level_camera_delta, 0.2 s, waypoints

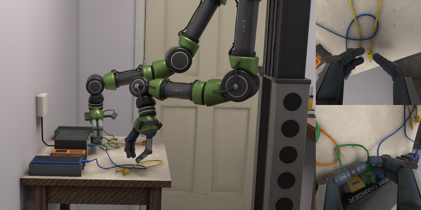R -220 488 1854, 13 82 -55, 13 -56 -82, 5, tips 0 -11 130, 12 9 130, -12 13 133. L -64 467 1621, -31 95 5, 70 26 -67, 17, tips 0 18 146, 12 -16 146, -12 -16 146. Base. Camera 1347, 1 17 98, 100 -3 0

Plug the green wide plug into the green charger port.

R495500500500500500495t500502499i500500500m500495497 L499500500500500500499t500500500i500500500m500500500 B500499500
